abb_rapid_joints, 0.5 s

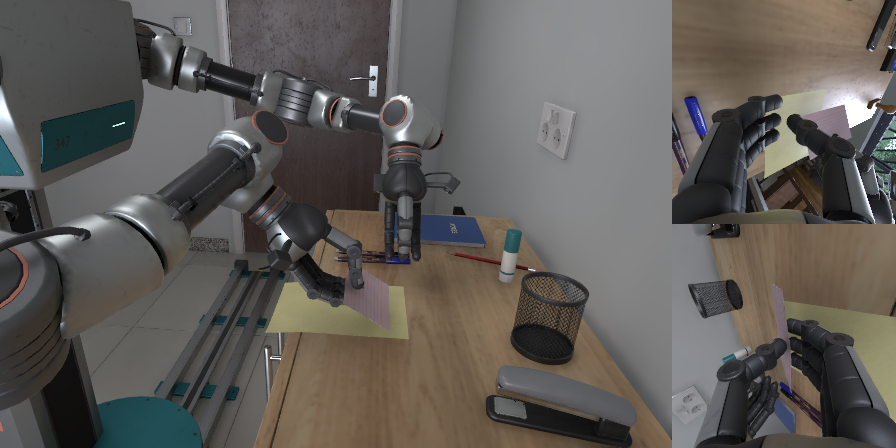R joints 56 40 -66 121 -156 87 69, 577 -152 69, 72 0 -69, -69 0 -72, 0, tips 0 -6 143, 23 10 147, 0 11 147, -23 10 147. L joints 71 16 -75 59 -85 67 -55, 657 -29 69, 2 -54 -84, -1 -84 54, 6, tips 0 12 145, 23 -11 147, 0 -11 147, -23 -11 147. Torso joints 651. Base. Camera 597 -719 397, -7 92 -38, 100 9 2
T_ROB_R: MoveAbsJ [56.2,40.0,-66.3,121.3,-155.6,87.3,69.2], vmax, fine, tool0;
T_ROB_R: g_MoveTo 0.0;
T_ROB_R: Set_thumb [0.0,-5.9,142.7];
T_ROB_R: Set_index [23.0,9.7,147.0];
T_ROB_R: Set_middle [0.0,10.6,147.3];
T_ROB_R: Set_ring [-23.0,10.3,146.8];
T_ROB_L: MoveAbsJ [71.2,15.9,-75.5,58.6,-84.8,66.8,-55.5], vmax, fine, tool0;
T_ROB_L: g_MoveTo 5.5;
T_ROB_L: Set_thumb [0.0,12.3,144.5];
T_ROB_L: Set_index [23.0,-10.9,146.6];
T_ROB_L: Set_middle [0.0,-10.9,146.7];
T_ROB_L: Set_ring [-23.0,-11.3,146.7];
Set_torso [651.4];
Set_base [0.0,0.0,0.0];

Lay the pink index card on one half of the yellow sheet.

T_ROB_R: MoveAbsJ [56.4,32.8,-68.9,114.8,-160.1,86.6,70.4], vmax, fine, tool0;
T_ROB_R: Set_thumb [0.0,-4.8,142.5];
T_ROB_R: Set_index [23.0,9.4,147.0];
T_ROB_R: Set_middle [0.0,9.5,147.0];
T_ROB_R: Set_ring [-23.0,10.0,146.6];
T_ROB_L: MoveAbsJ [71.3,16.0,-75.5,58.7,-84.8,66.8,-55.4], vmax, fine, tool0;
T_ROB_L: g_MoveTo 6.1;
T_ROB_L: Set_thumb [0.0,12.6,145.0];
T_ROB_L: Set_index [23.0,-11.1,146.8];
T_ROB_L: Set_middle [0.0,-11.1,146.8];
T_ROB_L: Set_ring [-23.0,-11.6,146.8];
Set_base [0.1,0.0,0.0];
